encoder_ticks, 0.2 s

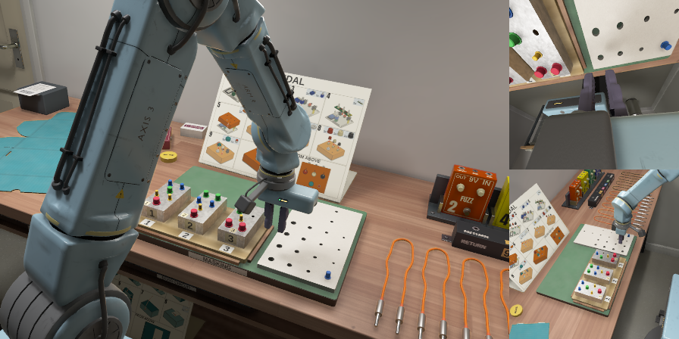R joints 16 20 -1 123 -10 42 -28, 443 -117 968, 0 0 -100, 0 -100 0, 15. Torso joints 520. Base. Camera -200 -325 1441, 82 32 -47, 39 -92 6
2235,2280,2039,3452,1933,2525,1725,15,520,0,0,2048

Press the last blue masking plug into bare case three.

2301,2298,2033,3429,1935,2531,1649,15,520,0,0,2048
